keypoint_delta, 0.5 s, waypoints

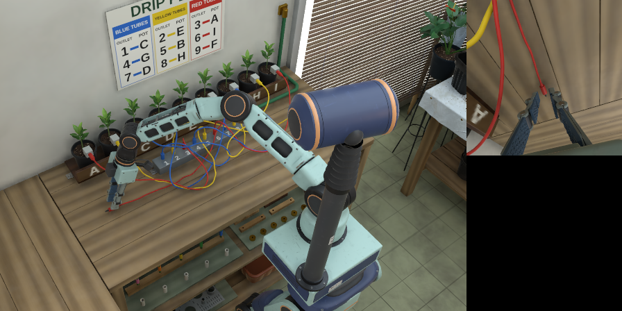R -351 1437 1107, -29 94 -16, 50 1 -87, 26. Base. Camera 1486, 3 73 68, 100 -4 0

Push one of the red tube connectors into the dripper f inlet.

R499528503502499491500499500 B500500500
